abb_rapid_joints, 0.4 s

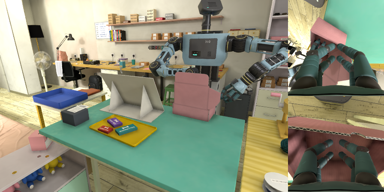R joints 50 18 -80 103 47 -89 -17, 382 21 43, 11 8 -99, -11 99 7, 13, tips 19 -14 131, 19 15 131, -19 15 131, -19 -15 131. L joints 70 78 -88 111 117 -52 -135, 429 215 141, 9 -64 -76, 89 39 -23, 3, tips 18 10 131, 19 -10 131, -19 -9 131, -19 9 131. Torso joints 716. Base. Camera 1484 315 493, -81 -49 -32, -51 86 -3
T_ROB_R: MoveAbsJ [49.9,18.0,-79.5,102.8,47.1,-88.7,-16.5], vmax, fine, tool0;
T_ROB_R: g_MoveTo 13.4;
T_ROB_R: Set_thumb [18.9,-14.5,131.0];
T_ROB_R: Set_index [18.6,15.1,131.1];
T_ROB_R: Set_middle [-18.6,14.6,131.3];
T_ROB_R: Set_ring [-18.6,-14.8,131.2];
T_ROB_L: MoveAbsJ [69.9,77.8,-88.3,110.8,117.2,-51.8,-134.9], vmax, fine, tool0;
T_ROB_L: g_MoveTo 3.2;
T_ROB_L: Set_thumb [18.4,9.8,131.0];
T_ROB_L: Set_index [18.6,-9.6,131.1];
T_ROB_L: Set_middle [-18.6,-9.3,131.4];
T_ROB_L: Set_ring [-18.6,9.3,131.4];
Set_torso [715.7];
Set_base [0.0,0.0,0.0];

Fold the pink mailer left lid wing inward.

T_ROB_R: MoveAbsJ [47.5,17.5,-81.7,98.3,44.2,-83.7,-18.0], vmax, fine, tool0;
T_ROB_R: g_MoveTo 13.0;
T_ROB_R: Set_thumb [19.0,-14.6,131.0];
T_ROB_R: Set_index [18.6,15.2,131.1];
T_ROB_R: Set_middle [-18.6,14.7,131.3];
T_ROB_R: Set_ring [-18.6,-14.9,131.2];
T_ROB_L: MoveAbsJ [68.8,62.4,-84.9,77.7,135.1,-67.8,-170.4], vmax, fine, tool0;
T_ROB_L: g_MoveTo 3.1;
T_ROB_L: Set_thumb [18.4,9.9,131.0];
T_ROB_L: Set_index [18.6,-10.0,130.7];
T_ROB_L: Set_middle [-18.6,-9.7,131.4];
T_ROB_L: Set_ring [-18.6,9.8,131.4];
Set_base [0.1,0.1,0.0];
